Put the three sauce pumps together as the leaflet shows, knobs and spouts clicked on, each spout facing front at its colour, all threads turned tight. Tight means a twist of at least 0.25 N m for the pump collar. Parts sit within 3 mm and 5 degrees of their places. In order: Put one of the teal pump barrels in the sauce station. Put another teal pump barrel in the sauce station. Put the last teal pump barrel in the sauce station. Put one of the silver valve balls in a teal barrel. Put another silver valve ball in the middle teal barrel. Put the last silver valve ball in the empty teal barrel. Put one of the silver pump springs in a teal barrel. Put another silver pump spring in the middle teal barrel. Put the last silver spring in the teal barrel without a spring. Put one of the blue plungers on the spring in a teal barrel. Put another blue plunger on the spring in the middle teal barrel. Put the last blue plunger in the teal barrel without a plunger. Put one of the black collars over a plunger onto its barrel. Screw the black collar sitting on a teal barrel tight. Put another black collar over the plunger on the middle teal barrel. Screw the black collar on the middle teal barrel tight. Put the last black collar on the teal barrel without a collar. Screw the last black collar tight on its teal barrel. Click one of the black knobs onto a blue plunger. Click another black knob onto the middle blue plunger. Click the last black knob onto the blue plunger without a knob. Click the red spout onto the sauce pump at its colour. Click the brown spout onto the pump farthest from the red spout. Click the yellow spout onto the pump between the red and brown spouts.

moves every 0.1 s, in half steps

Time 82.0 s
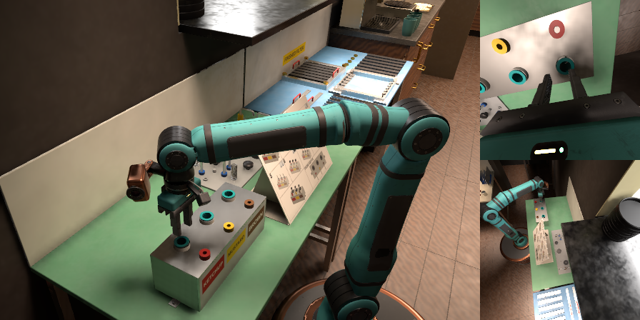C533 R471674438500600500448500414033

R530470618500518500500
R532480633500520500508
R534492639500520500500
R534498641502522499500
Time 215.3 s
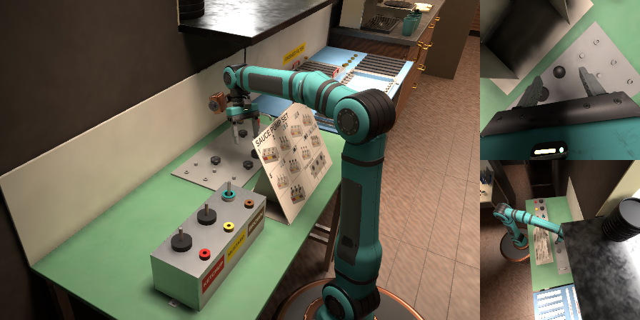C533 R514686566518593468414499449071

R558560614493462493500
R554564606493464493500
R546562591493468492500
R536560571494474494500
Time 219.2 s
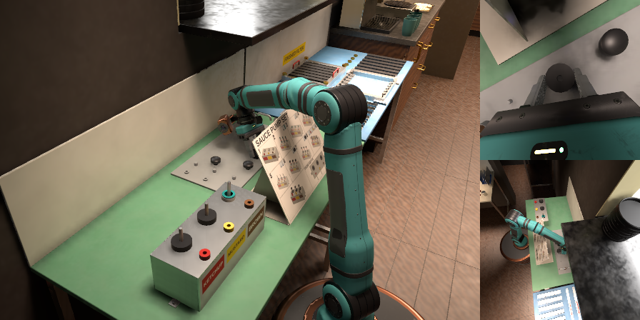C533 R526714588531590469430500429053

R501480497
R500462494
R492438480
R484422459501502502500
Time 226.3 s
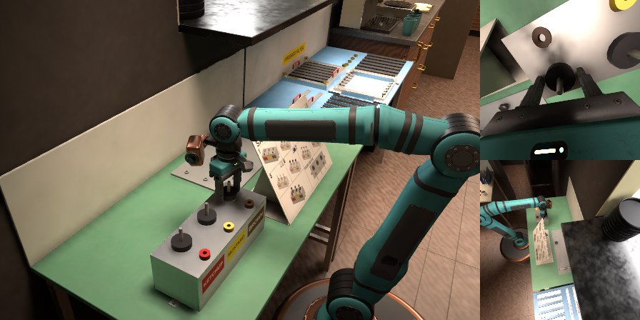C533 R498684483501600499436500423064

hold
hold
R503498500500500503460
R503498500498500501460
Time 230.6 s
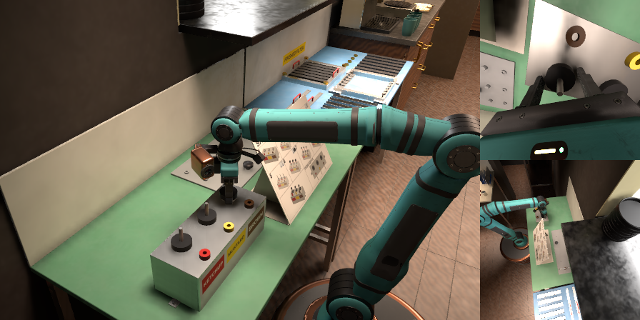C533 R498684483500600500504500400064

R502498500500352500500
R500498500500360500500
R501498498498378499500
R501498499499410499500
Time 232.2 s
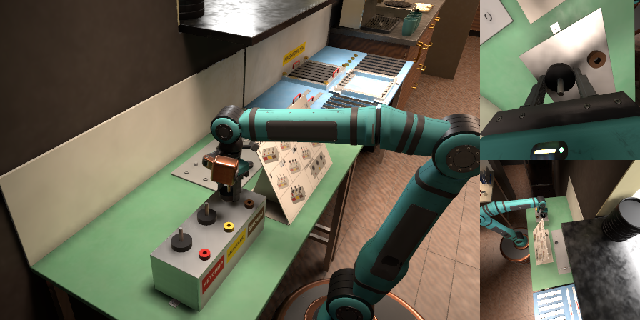C533 R498684483500600500566500425052

R503498500500642500500
R503498500500646500500
R502498501500648500500
R502496500500648500500
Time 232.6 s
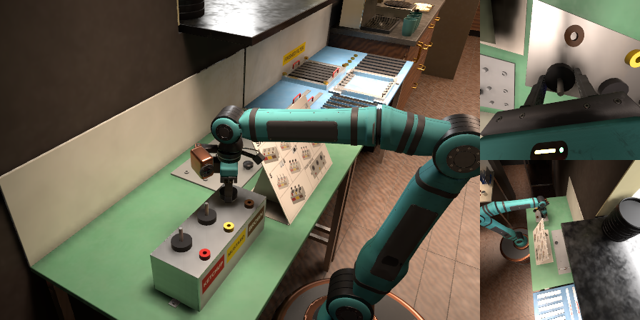C533 R498684483500600500490500400052

R502496500500648500500
R502496500500648500500
R502496499500650500500
R503496501500650500500
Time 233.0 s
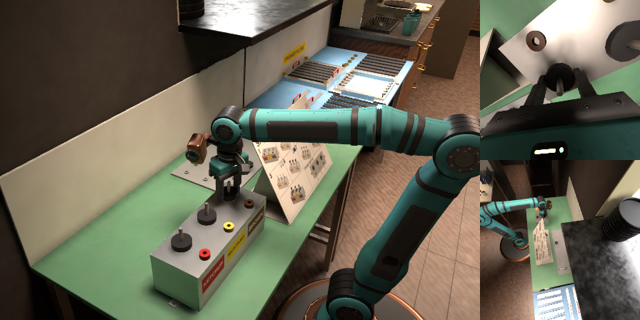C533 R498684483500600500420500440052

R501496501500648500500
R502496501500638500500
R502496501500620500500
R502496500500590500500
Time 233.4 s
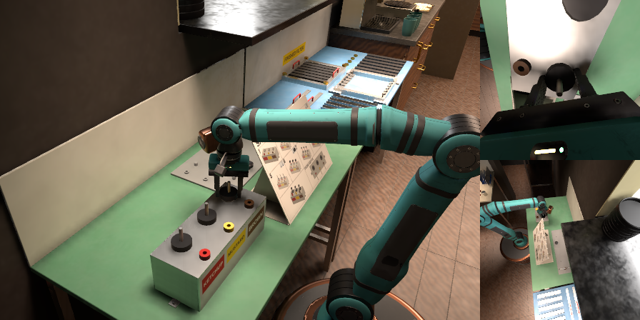C533 R498684483500600500401500511052

R502496500500554500500
hold
hold
hold
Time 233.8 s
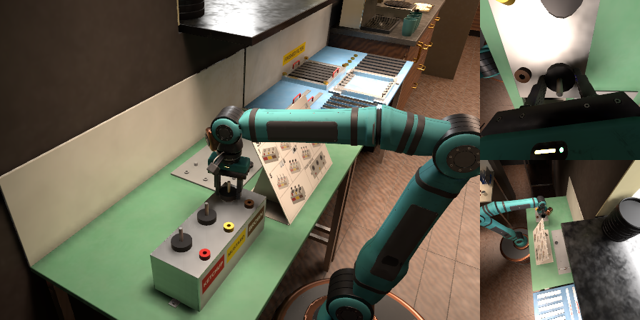C533 R498684483500600500404500527052

hold
R502496501500500500511
hold
hold
hold
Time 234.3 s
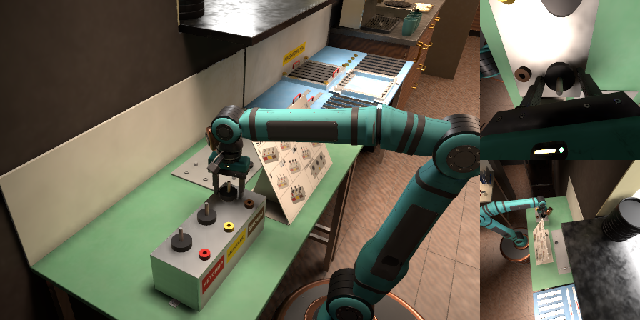C533 R498684483500600500404500527063

R502498499500496500500
R502498499500472500500
R502498499500442500500
R501498498500406500500
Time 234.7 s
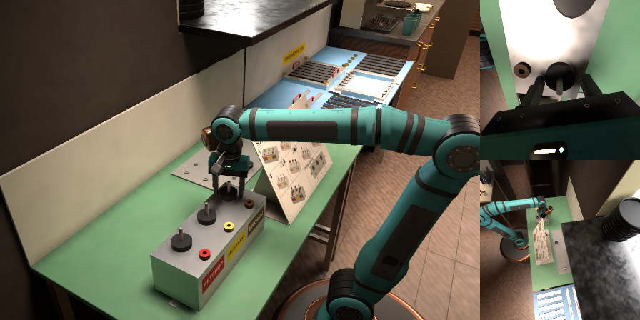C533 R498684483500600500400500509063

R502498498500380500500
R502498498500362500500
R502498500500354500500
R502498501500352500500
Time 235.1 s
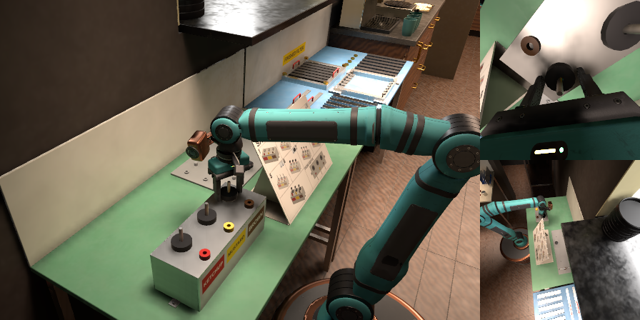C533 R498684483500600500422500438063

R503498499500352500500
R501498499499352501500
R502498499498352501500
R502498499498352501500
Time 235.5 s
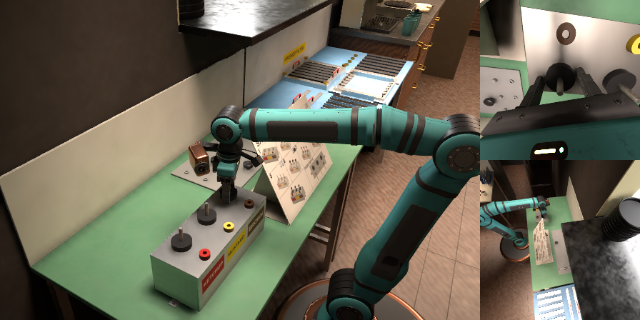C533 R498684483500600500493500400063

R502498500500352500500
R502498500500352500500
R502498501500354500500
R501498498500370500500
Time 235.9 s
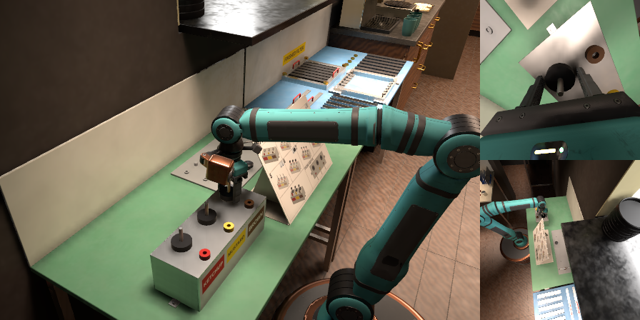C533 R498684483499600500561501421063

R501498498500392500500
R502498499499430498500
hold
hold
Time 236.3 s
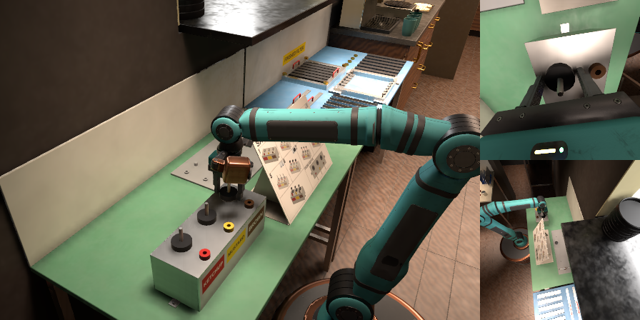C533 R498684483500600499591500459063

R502498499502496499460
R502498499502498499460
R502498499500500500460
R502498499500500500490
R502498499500506500490
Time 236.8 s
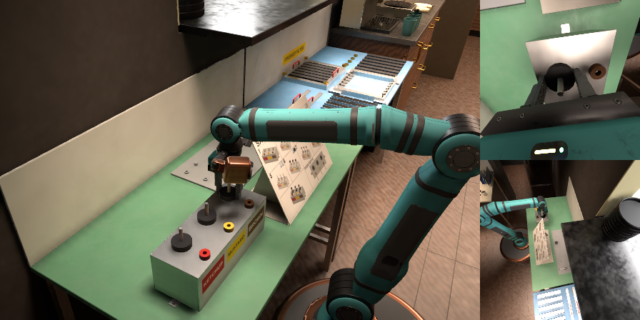C533 R498684483500600500592500460051

R502498499500528500490
R502498499500558500500
R502498499500594500500
R502498499500620500500
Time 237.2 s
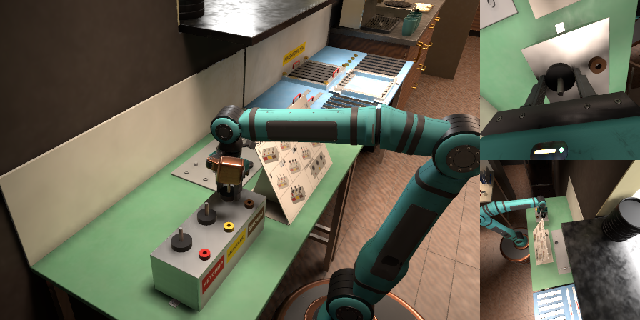C533 R498684483500600500582500443051

R502498499500638500500
R501498498500644500500
R501498498500648500500
R502498501500648500500
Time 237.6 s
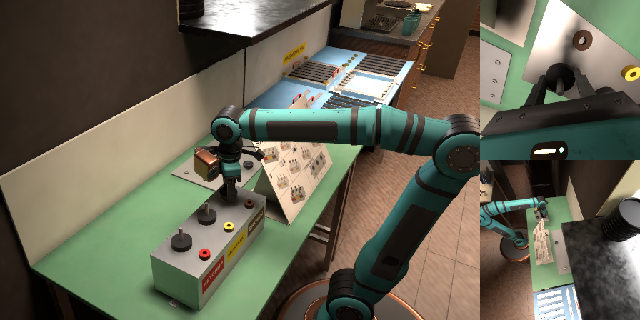C533 R498684483500600500511500401051

R502498500500648500500
R502498500500648500500
R500498500500648500500
R501498502500648500500
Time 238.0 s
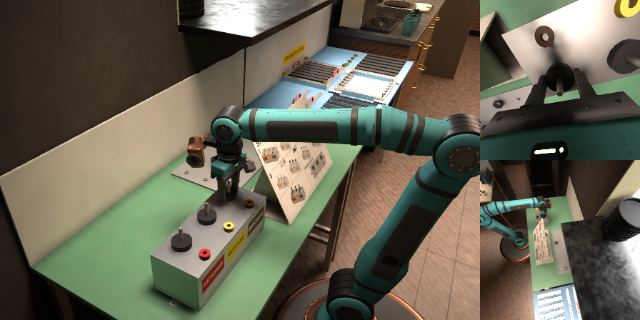C533 R498684483500600500442500418051

R501498501500650500500
R502496501500646500500
R502496501500630500500
R502496500500608500500
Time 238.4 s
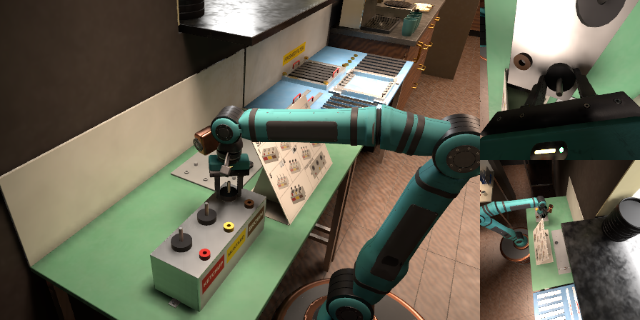C533 R498684483500600500400500496051

R502496502500570500500
R502496502500538500500
hold
hold
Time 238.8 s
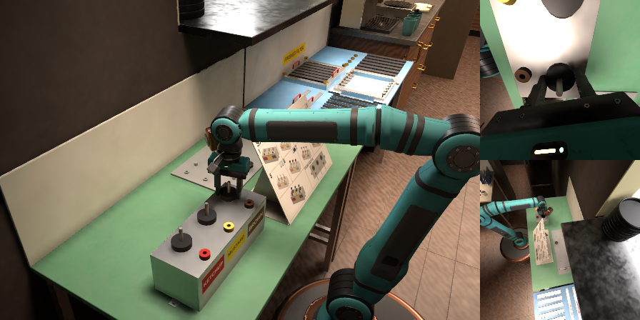C533 R498684483500600500404500527051

hold
hold
R502496501500498500512
hold
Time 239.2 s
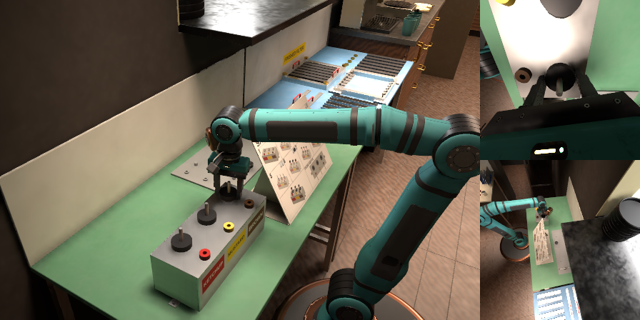C533 R498684483500600500404500527063

hold
hold
R502498499500486500500
R502498499500458500500
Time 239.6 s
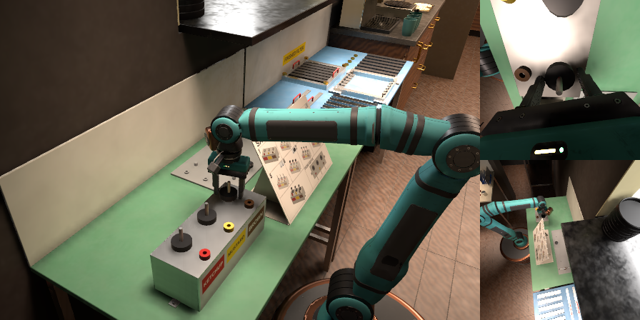C533 R498684483500600500403500523063

R502498499500424500500
R502498500500392500500
R502498498500370500500
R502498498500358502500
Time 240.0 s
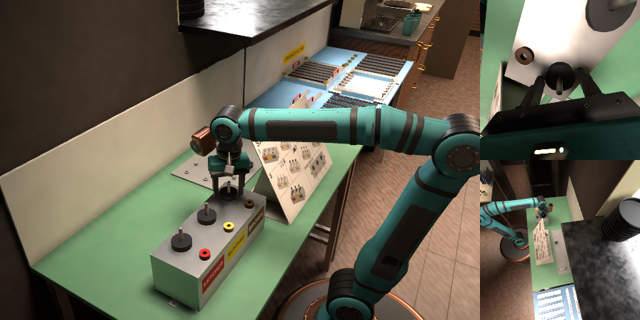C533 R498684483501600500406501465063

R502498499500352502500
R503498499499352502500
R503498500500352500500
R500498500500352500500
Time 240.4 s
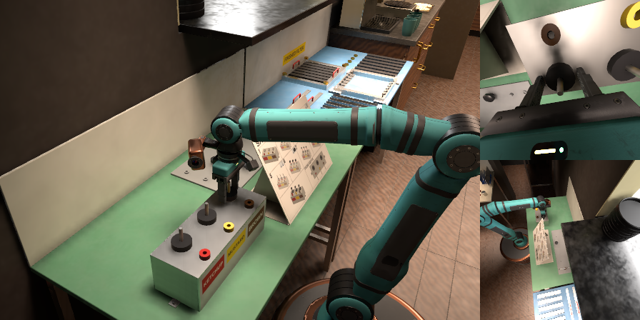C533 R498684483500600500463500407063

R500498500500352500500
R502498499500352500500
R502498500498352500500
R502498500498352500500
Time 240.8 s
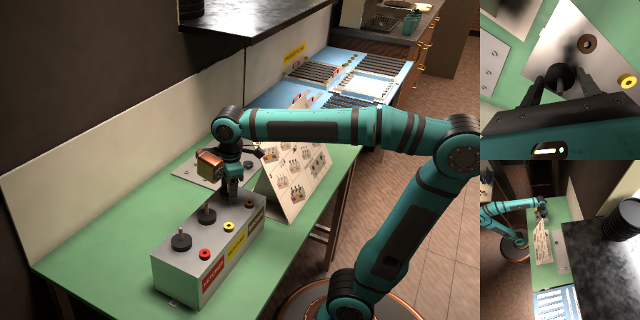C533 R498684483500600500544500410063

R502498501498362499500
R501498498500378500500
R501498499500410500500
R502498499500446500500
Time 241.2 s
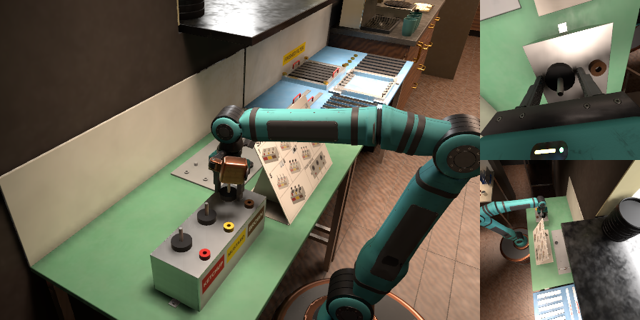C533 R498684483500600500589500454063

hold
hold
R502498499500500500460
R502498499500500500460
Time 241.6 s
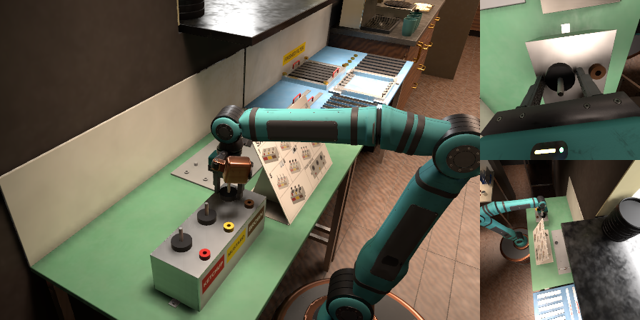C533 R498684483500600500592500460053

R502498499500500500460
R502498499500500500490
R502498499500516500490
R502498499500542500490
R502498499500576500500
